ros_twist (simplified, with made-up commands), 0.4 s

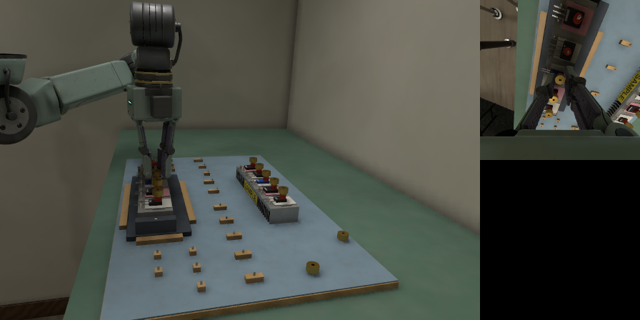R 454 -217 87, 0 1 -100, 99 -11 0, 18. Base. Camera 214 -783 292, 58 76 -29, 80 -60 5

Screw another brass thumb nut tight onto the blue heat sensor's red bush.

twist: {linear: {x: 0.000, y: 0.000, z: 0.000}, angular: {x: 0.00, y: 0.00, z: 0.29}}
gripper: {position: 0.030}
cmd_vel: {linear: {x: 0.000, y: 0.000}, angular: {z: 0.000}}
